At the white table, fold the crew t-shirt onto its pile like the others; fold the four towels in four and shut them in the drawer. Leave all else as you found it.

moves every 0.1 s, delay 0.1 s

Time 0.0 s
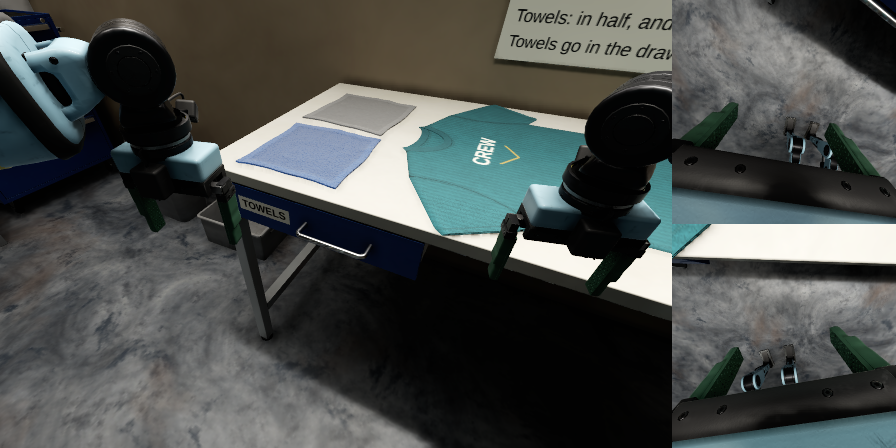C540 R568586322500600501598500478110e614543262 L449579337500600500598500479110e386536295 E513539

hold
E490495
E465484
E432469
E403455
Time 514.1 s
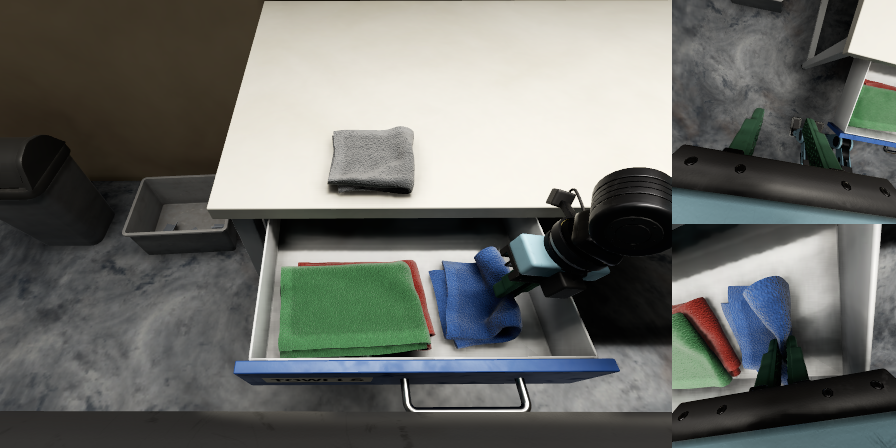C557 R567627300483598500598517501009e635547258 L414562290500598517600500500050e356535238 E500556

R509510500501500492500
R507510500500500493500e495498509
R506509500500500493500
R504507501500500494500
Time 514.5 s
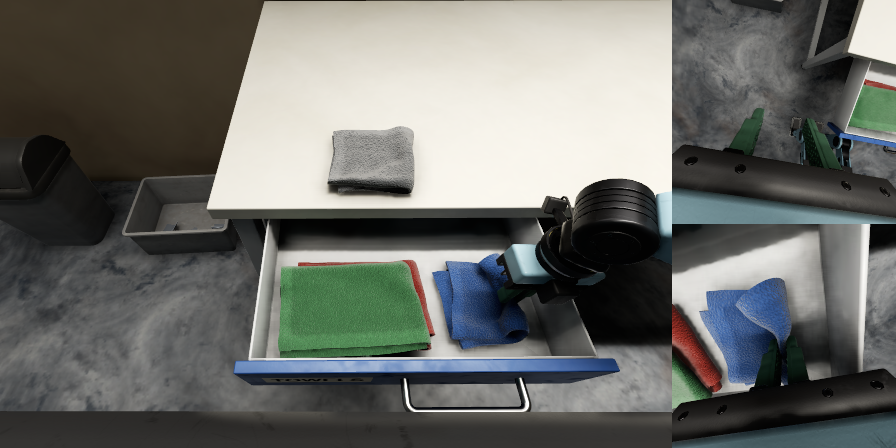C557 R570631300494600500600506501009e633548261 L414562290500598517600500500050e356535238 E500556

R503506500500500496500
R502505499500500497500
hold
hold
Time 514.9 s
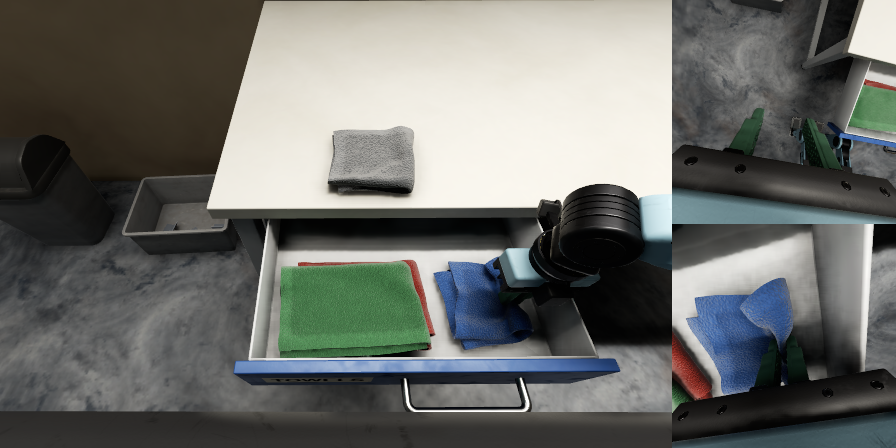C557 R572633300500600501600500501009e632548264 L414562290500598517600500500050e356535238 E500556

hold
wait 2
R500501500499500500510
R500500500
R500498500500500500500
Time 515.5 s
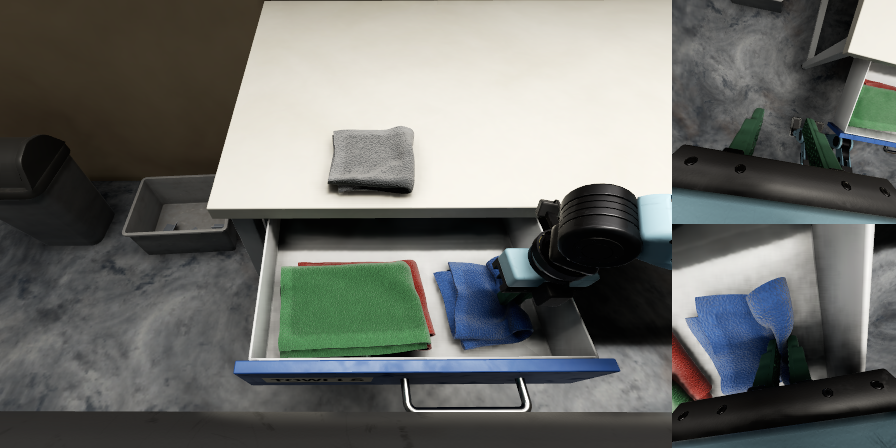C557 R572633300500600500600500501018e632548264 L414562290500598517600500500050e356535238 E500556

R499497500500500500509
R499497500
R499498500
R499498500
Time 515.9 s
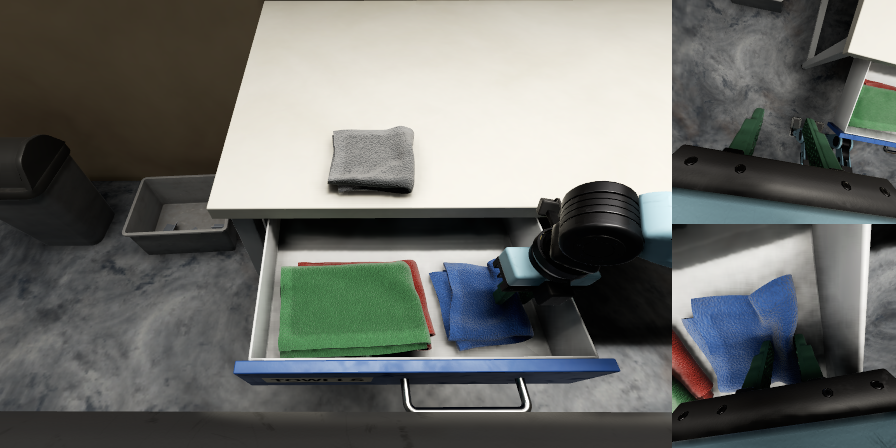C557 R571632300500600500600500501028e632548264 L414562290500598517600500500050e356535238 E500556

hold
hold
hold
R499492500
R499483500500500500503
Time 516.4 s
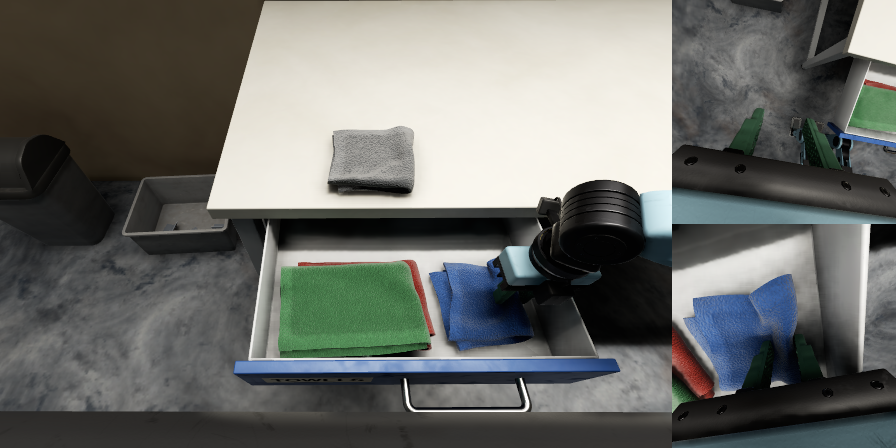C557 R571632300500600500600500501028e632547264 L414562290500598517600500500050e356535238 E500556

R499475500
R498470500500500500503
R498468500
R497468500e502485497
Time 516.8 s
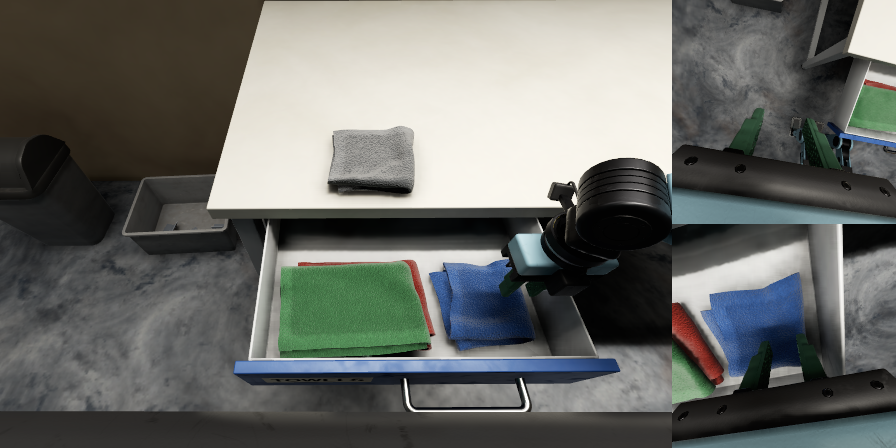C557 R571622300500600500600500501032e633544262 L414562290500598517600500500050e356535238 E500556

R495467503
R492466505500500501500
R488464508500500502503
R484462512500500503500
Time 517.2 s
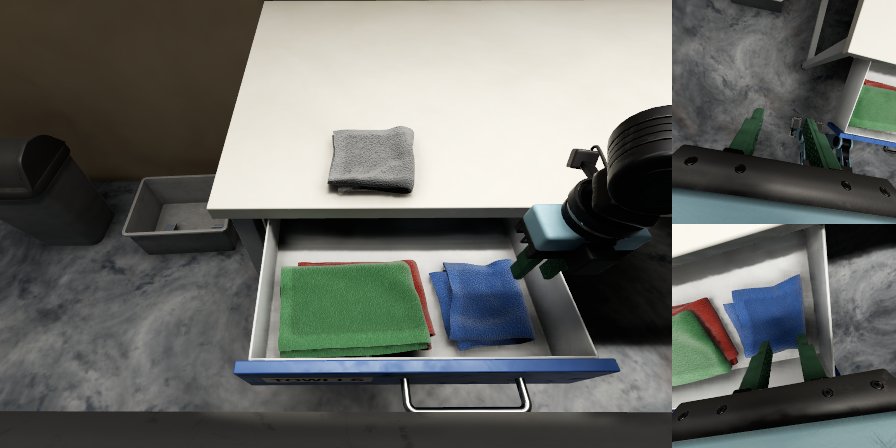C557 R568607301499600500600501501032e633538261 L414562290500598517600500500050e356535238 E500556

R481463515500500503500
R480468517499500504500e488484514
R480476519500500504500
R479484520500500504500
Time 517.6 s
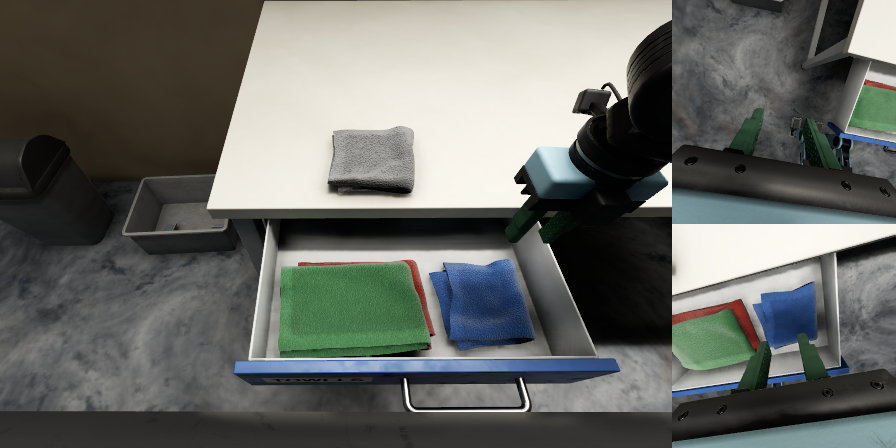C557 R561592307494600500600506501035e629532266 L414562290500598517600500500050e356535238 E500556

R479493521500500503500
R478499525500500503500
R476500530500500503500
R475500533500500503500e475498523
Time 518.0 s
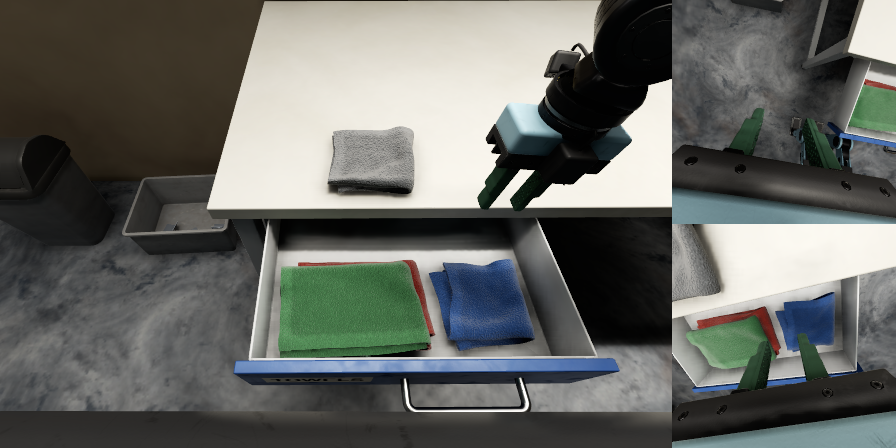C557 R551588316490599500599510501035e621530275 L414562290500598517600500500050e356535238 E500556

R475501536500500504500e474499522
R475500538501500504500
R475500538501500503500
R476501537501500503500
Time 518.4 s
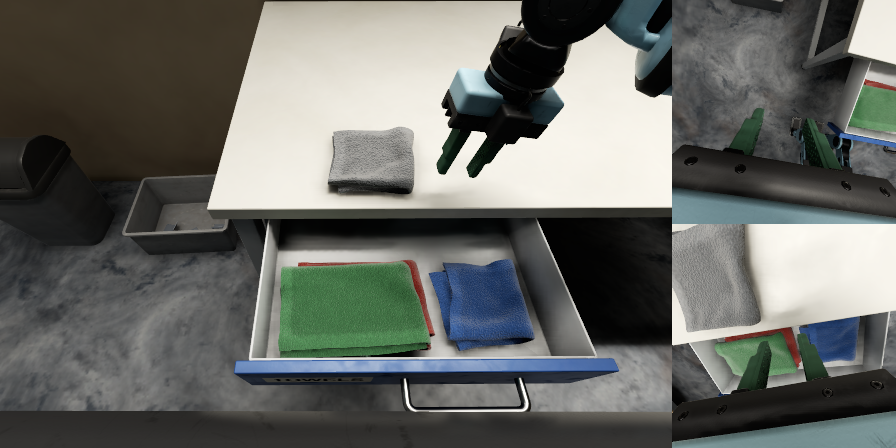C557 R541588332484599499599516501035e609531285 L414562290500598517600500500050e356535238 E500556

R477501535500500503500
R481501531500501502500
R485500524501501502500
R489499517e484499507
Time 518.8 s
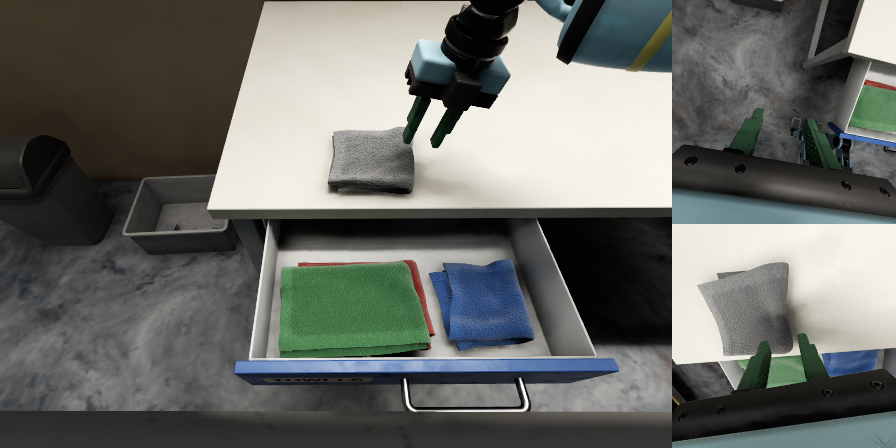C557 R531588347481598499598519501035e596533293 L414562290500598517600500500050e356535238 E500556

R494500509
R498500503
hold
hold
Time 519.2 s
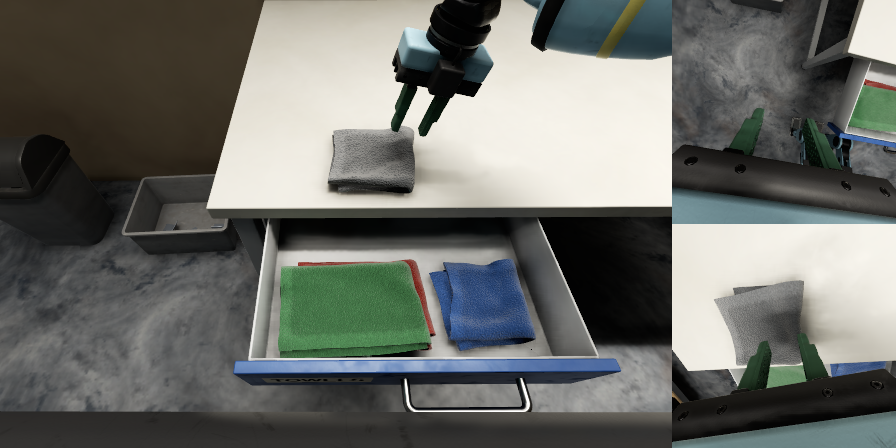C557 R528587351480598500598520500035e591533295 L414561290500598517600500500050e356535238 E500556

hold
hold
R501505500500500501503
R502510500
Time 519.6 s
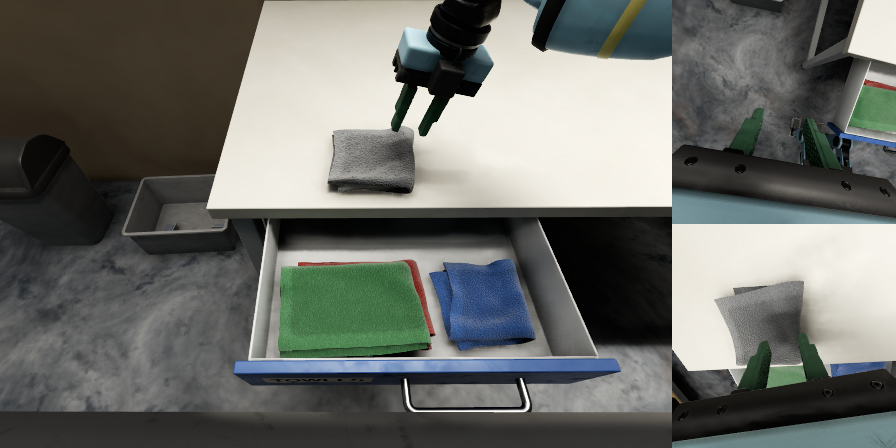C557 R528588351479598500598521501035e591533295 L414561290500598517600500500050e356535238 E500556

R503515500
R502517500500500501500
R502518500
R502516500
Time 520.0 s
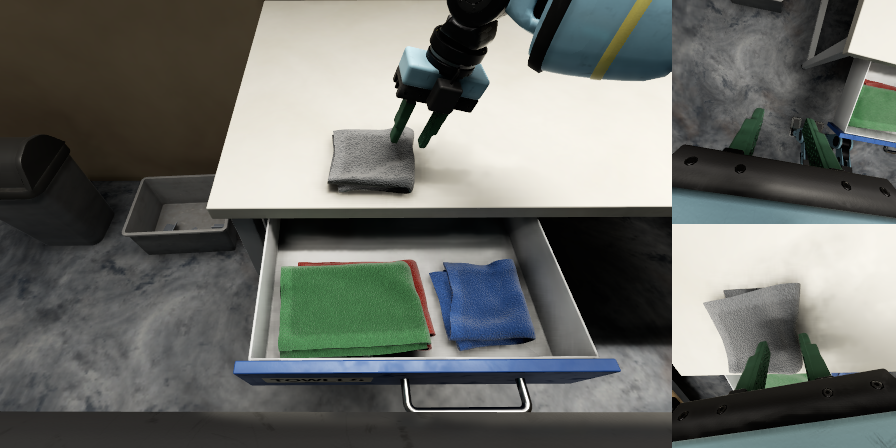C557 R529594351478598500598522501038e592536295 L414561290500598517600500500050e356535238 E500556

R501514500500500501500
R500513500
R500512500500500501500
R500512500
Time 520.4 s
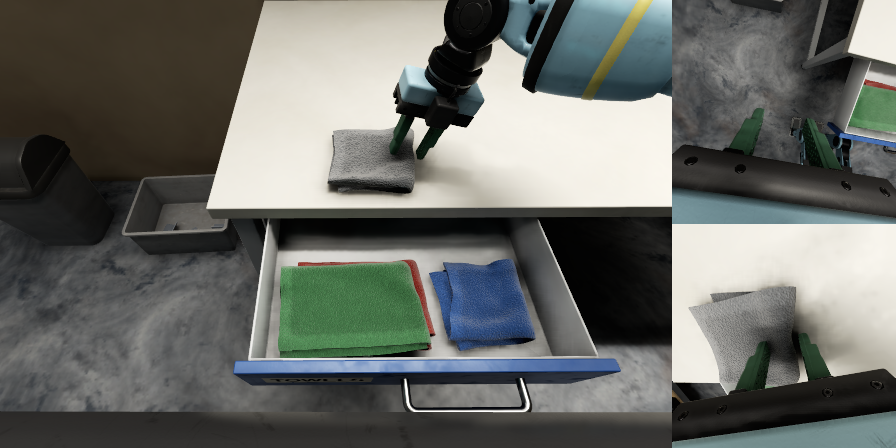C557 R529600351477597500597523501038e593540295 L414561290500598517600500500050e356535238 E500556

R500510500500500501500e500502500
R499507500500500501496
R498504500500500503500
R498503500500500504495
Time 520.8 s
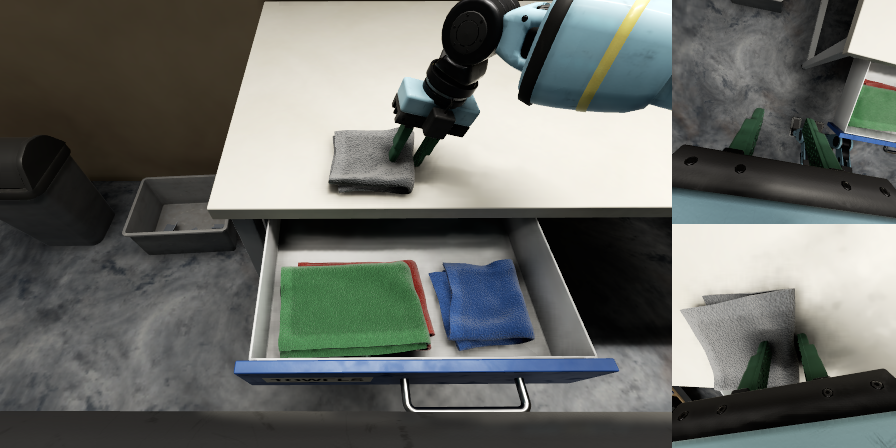C557 R529604352475597500597525501034e593542295 L414562290500598517600500500050e356535238 E500556

R498502500500500505500
R498503500500500505493
R497502500500500506500
R497502499499500506495
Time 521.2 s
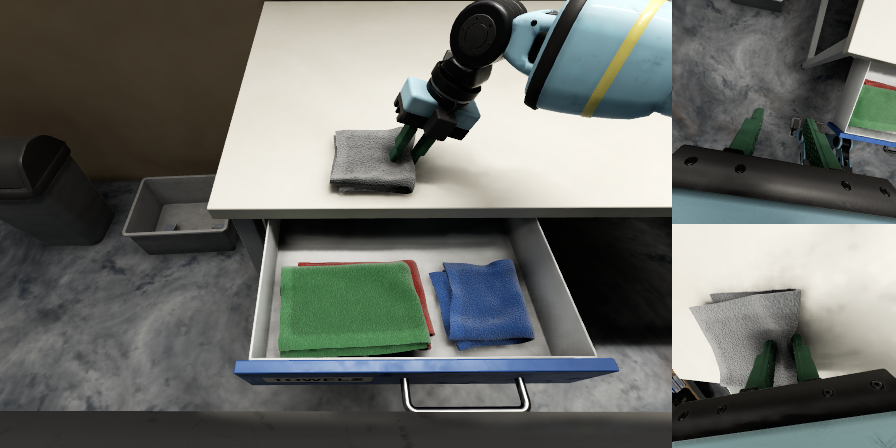C557 R528604352467595500595533501022e595544294 L414562290500598517600500500050e356535238 E500556

R497502499499500505500
R497502500500500505494
R497502500500500506500
R497502500500500506495
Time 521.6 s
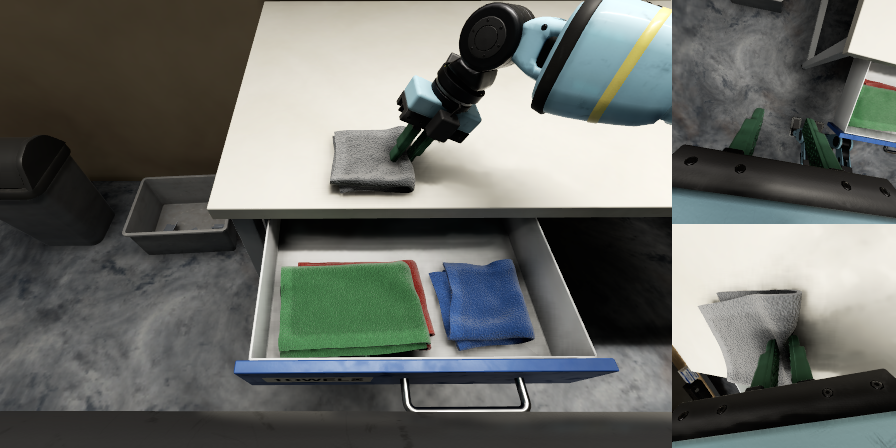C557 R527604352459591500591541501014e598546293 L414562290500598517600500500050e356535238 E500556

R497502500500500505500
R498502500500500504500
R499502500
hold
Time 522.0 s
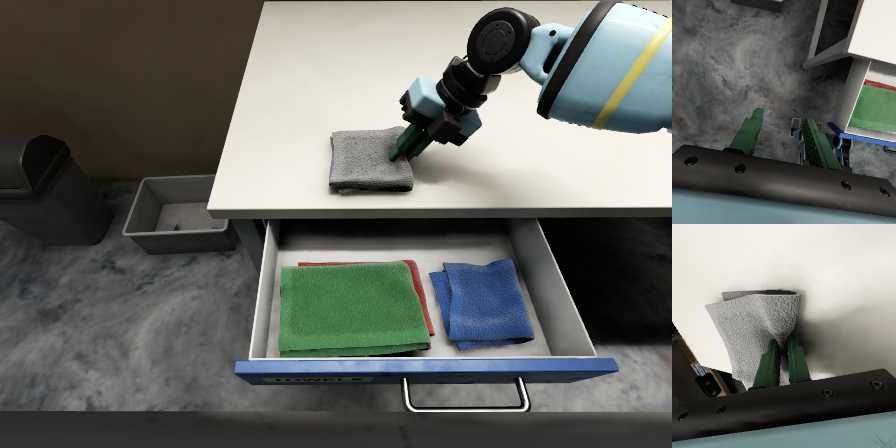C557 R526604352453588500588547501011e599548292 L414562290500598517600500500050e356535238 E500556

hold
R500502500499500500494
R500502500499500500494
hold
hold
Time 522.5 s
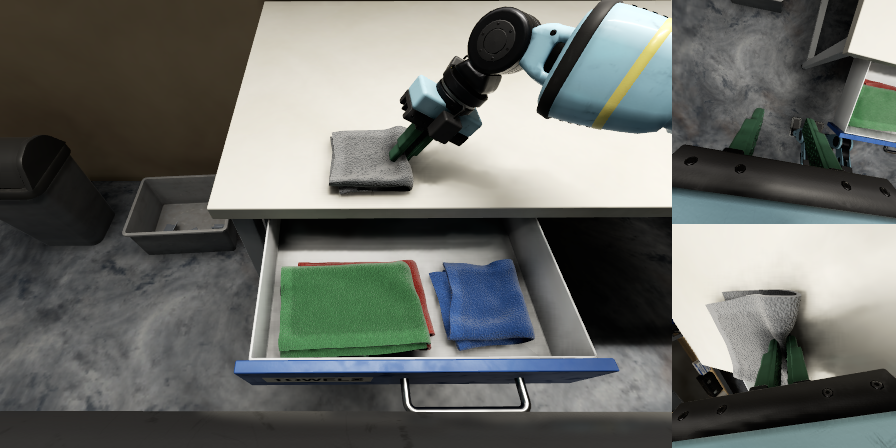C557 R526604352453588500588547501009e599549292 L414562290500598517600500500050e356535238 E500556

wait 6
R498496500500500498500
R495488499499499496500
R493481499499499494500
R492476500499500493500e485478507
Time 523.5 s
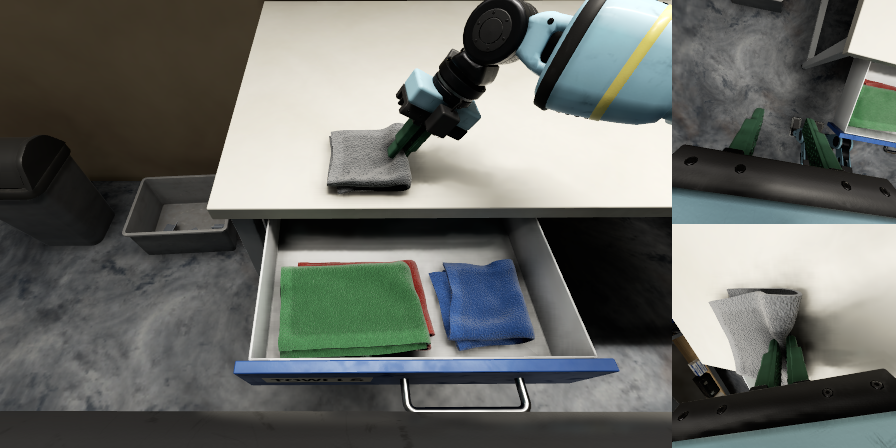C557 R524600351457590499590544501008e598547293 L414562290500598517600500500050e356535238 E500556

R491473500498500492500
R490471499498499492500
R491472499498499492500
R492473499498499492500
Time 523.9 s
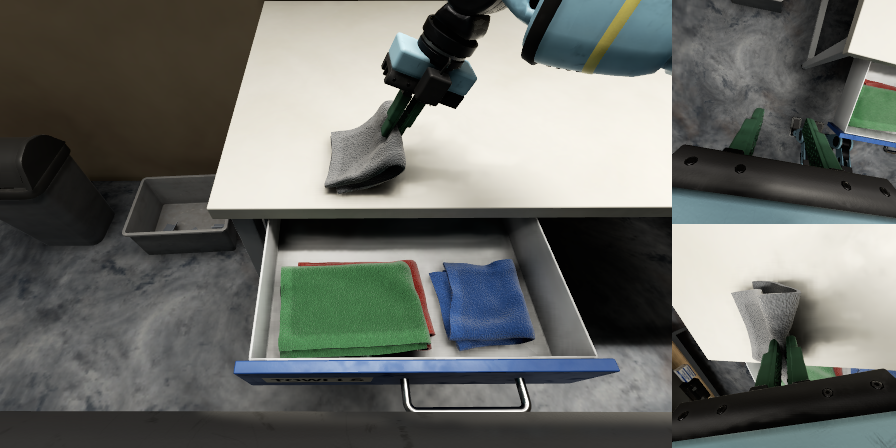C557 R521588351467594496594533500008e591538296 L414562290500598517600500500050e356535238 E500556

R492472498497499491500
R492472496497499491500
R493472493497499491500
R494473491496499491500e478479499
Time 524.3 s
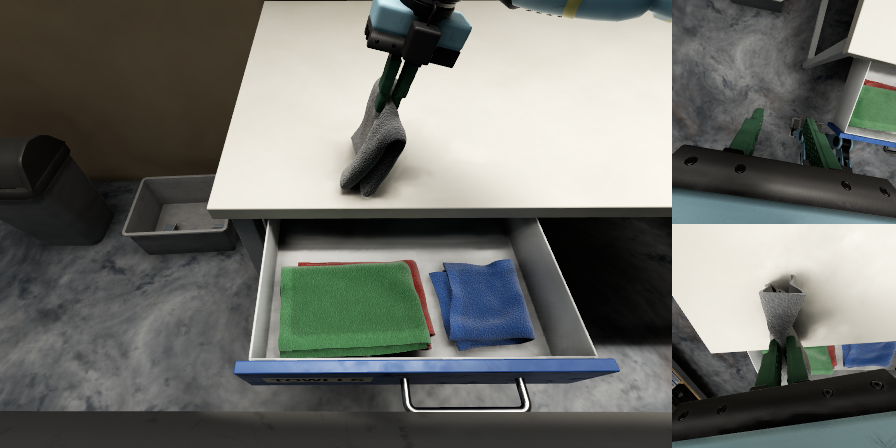C557 R517576350479597492598521500008e581530297 L414562290500598517600500500050e356535238 E500556

R495479489496499491500
R497486487496499491500
R501493482496500492500
R504498476497500492500
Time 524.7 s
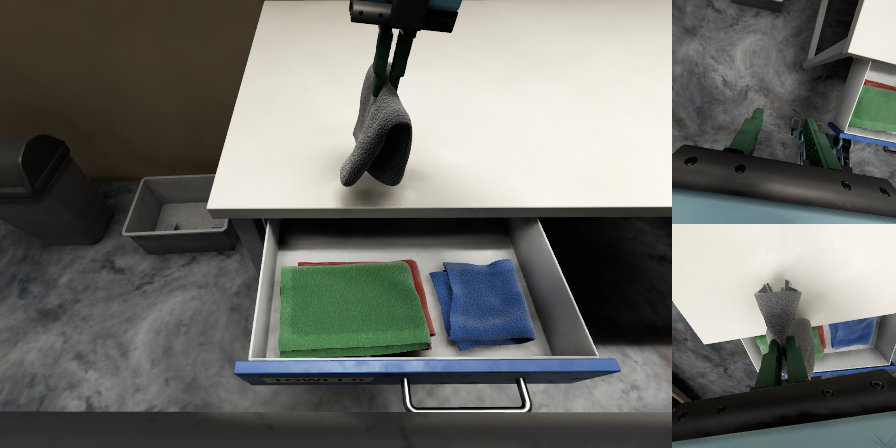C557 R515568344492599486600508501008e573522297 L414561290500598517600500500050e356535238 E500556

R508500468497499493500
R510500461497499493500e521492493
R512500456497499494500e524489491
R514501453497499494500e524491491
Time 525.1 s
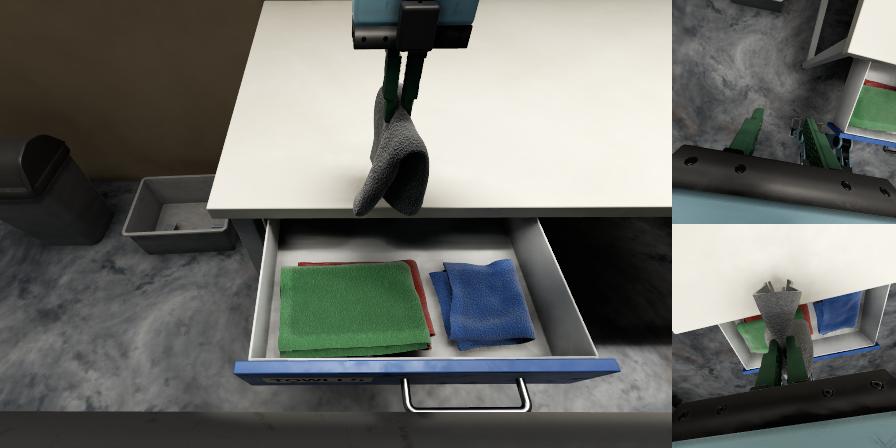C557 R519568329502598483600498501008e578520295 L414562290500598517600500500050e356535238 E500556

R514501455497500494500e522493491
R514501458497500494500e518492491
R512502464497499494500
R511503471498499494500
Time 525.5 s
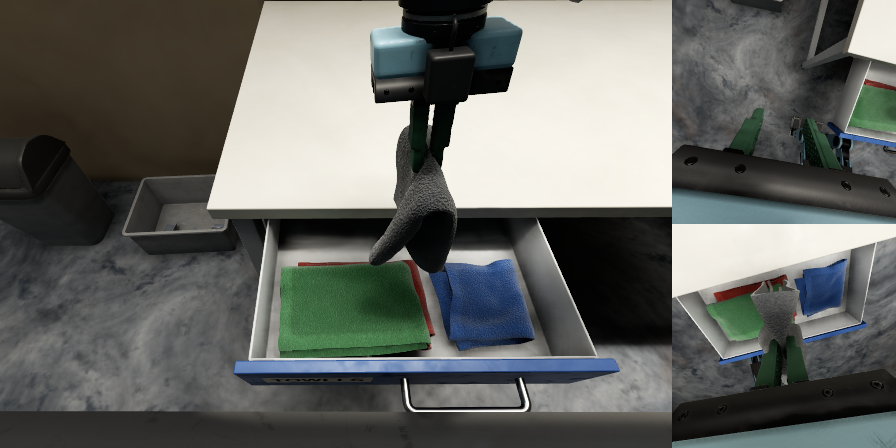C557 R525569311510597479599490502008e588516291 L414562290500598517600500500050e356535238 E500556

R509508480498500495500
R508514485498500495500
R507522488498499495500
R507529490498499495500
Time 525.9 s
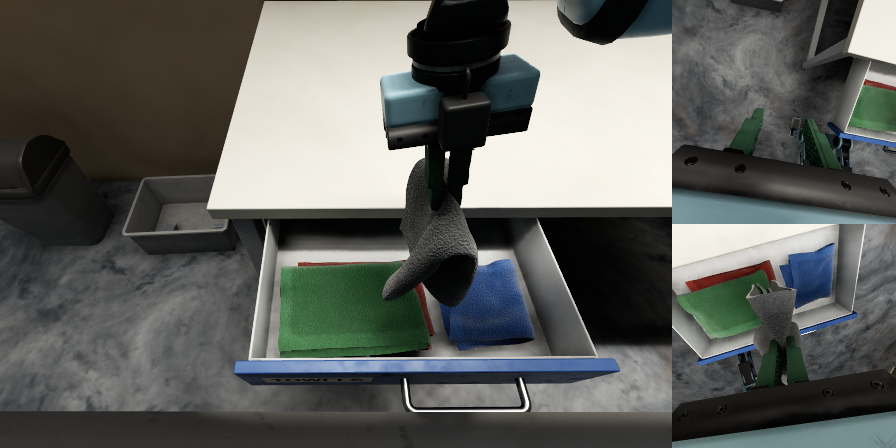C557 R528573302518596477598482503008e591516290 L414562290500598517600500500050e356535238 E500556

R507533491498500495500
R506533492498500495500e497511505
R504527494499500496500
R503520495
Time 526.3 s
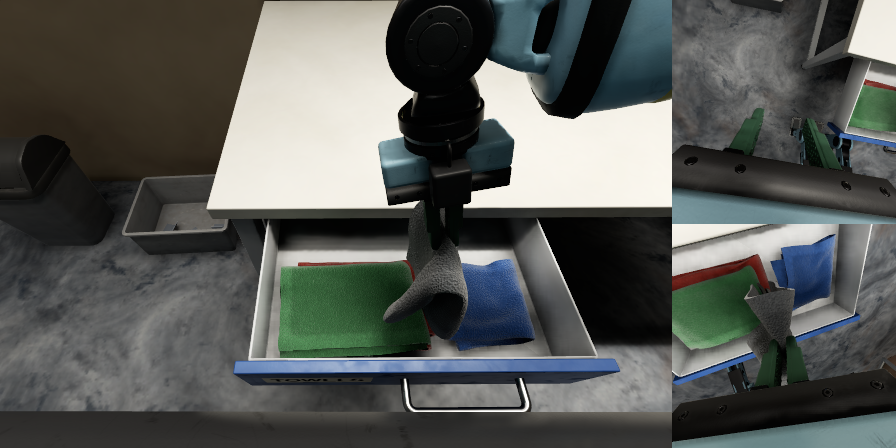C557 R531587298524594475597476504008e590521292 L414562290500598517600500500050e356535238 E500556

R502511498500499499500
hold
R500500500500500499500
hold
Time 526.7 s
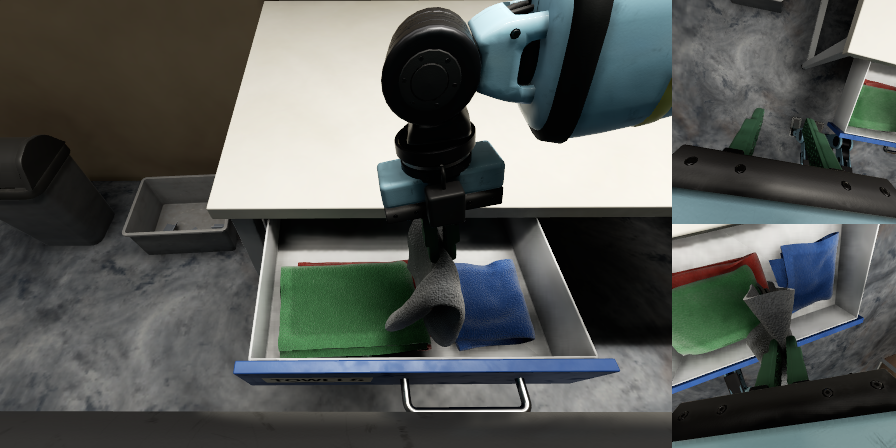C557 R532591298526593475597475505008e590523293 L414562290500598517600500500050e356535238 E500556

hold
hold
hold
hold
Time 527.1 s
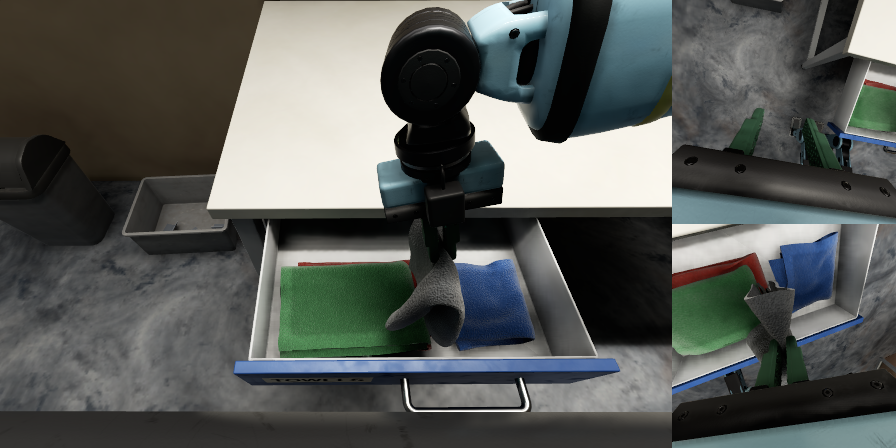C557 R532591298526593475597474504008e590523293 L414562290500598517600500500050e356535238 E500556

hold
hold
hold
hold
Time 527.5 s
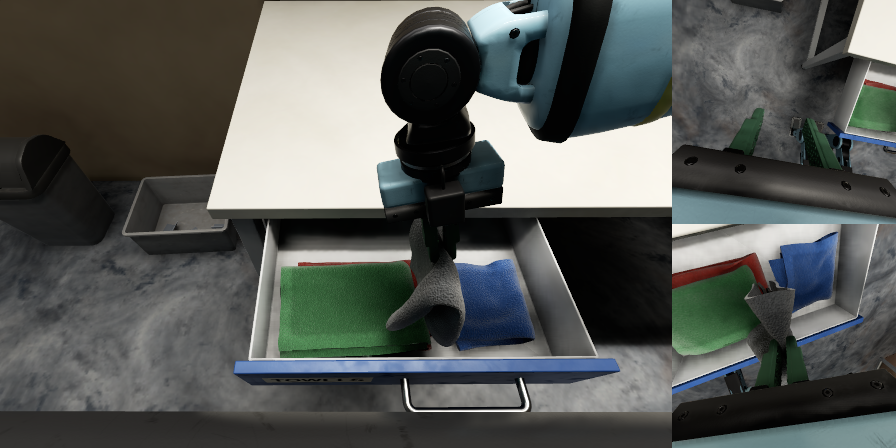C557 R532591298526593475597474504008e590523293 L414562290500598517600500500050e356535238 E500556

hold
hold
hold
R488500500500500503500
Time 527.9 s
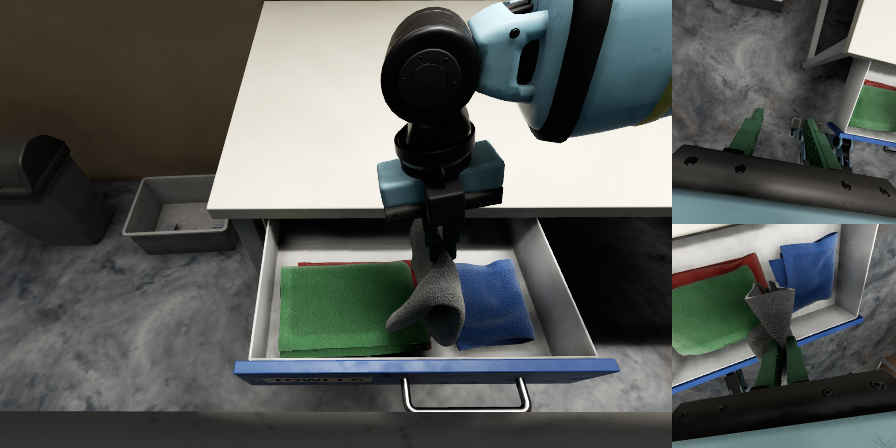C557 R532591298526593475597474504008e590523293 L414562290500598517600500500050e356535238 E500556

R475500500501501506500
R463500500502501508500
R455500500502501510500
R451500500502501512500e478504507
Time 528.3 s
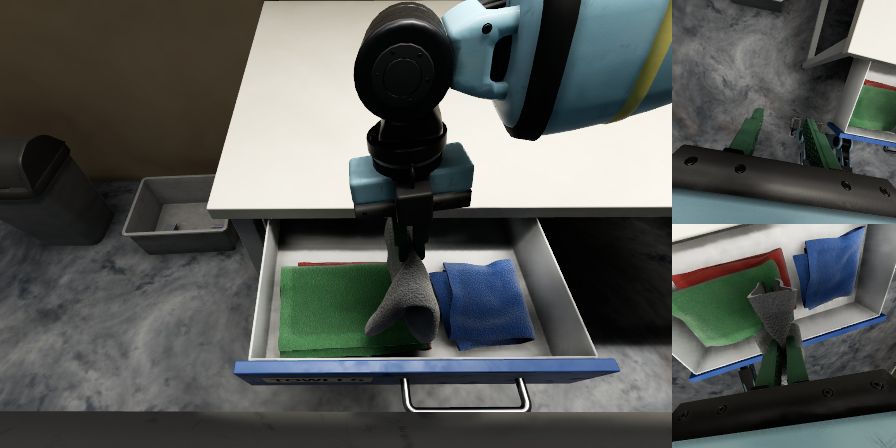C557 R520591298516596476599484503008e586525295 L414562290500598517600500500050e356535238 E500556

R451500501503502514500e481502505
R453499501503502514500
R459500500502501514500
R469500500503501514500
